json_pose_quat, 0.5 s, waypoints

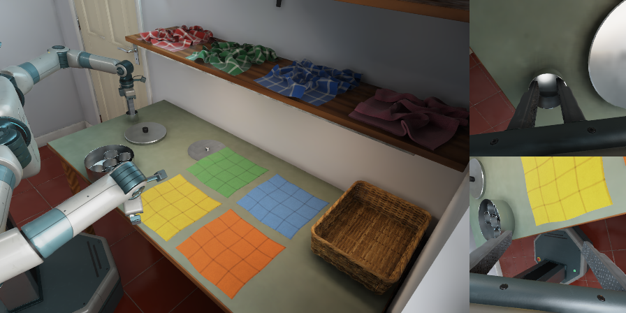R 359 -444 948, 11 60 -79, -16 -78 -61, 128. L 580 365 810, 0 0 -100, -7 -100 0, 32. Base. Camera 229 -1222 1647, 44 68 -58, 85 -52 4
{"right": {"position": [0.359, -0.444, 0.948], "rotation": [0.320, -0.942, 0.092, -0.025], "gripper": 0.128}, "left": {"position": [0.580, 0.365, 0.810], "rotation": [0.001, 0.999, -0.035, 0.000], "gripper": 0.032}, "base": [0.000, 0.000, 0.000]}

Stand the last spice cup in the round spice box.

{"left": {"position": [0.541, 0.311, 0.855], "gripper": 0.040}}
